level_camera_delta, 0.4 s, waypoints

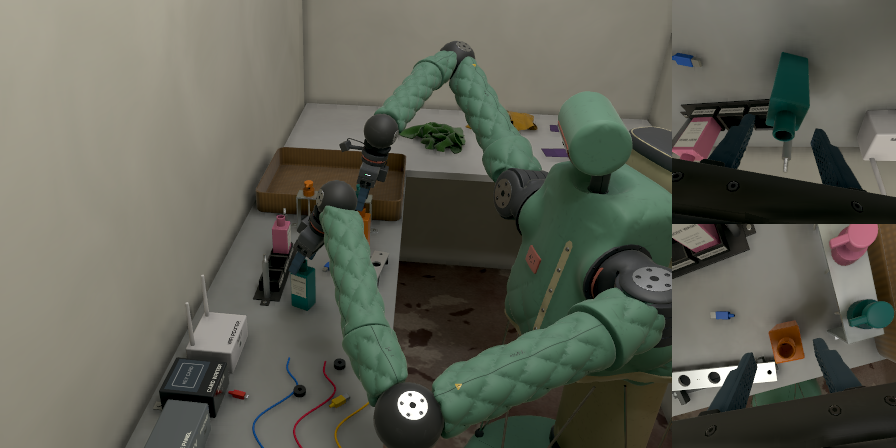R 75 795 1513, -21 98 5, 22 0 98, 63. L -75 820 1249, -38 90 21, -49 0 -87, 63. Camera 948, 0 50 87, 100 0 0

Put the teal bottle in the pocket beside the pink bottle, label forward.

R500500500500500500501 L501529501500500500500
